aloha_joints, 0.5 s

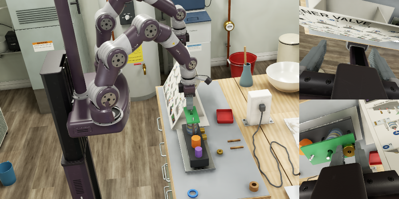R joints -24 24 27 94 0 34 -151, 422 -30 190, 0 0 -100, 9 100 0, 25. L joints 7 8 21 99 0 52 -7, 424 234 314, 0 0 -100, 0 -100 0, 94. Torso joints 876. Base. Camera 221 -1419 1131, 1 84 -54, 99 -7 -9
[0.123, 0.139, 0.374, 1.723, -0.002, 0.903, -0.122, 1.00, -0.414, 0.418, 0.475, 1.642, 0.001, 0.602, -2.637, 0.27, 0.876, 0.000, 0.000, 0.000]

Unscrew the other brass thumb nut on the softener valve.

[0.123, 0.139, 0.374, 1.723, -0.002, 0.903, -0.123, 1.00, -0.413, 0.444, 0.426, 1.677, 0.006, 0.588, -2.850, 0.23, 0.876, 0.000, 0.000, 0.000]
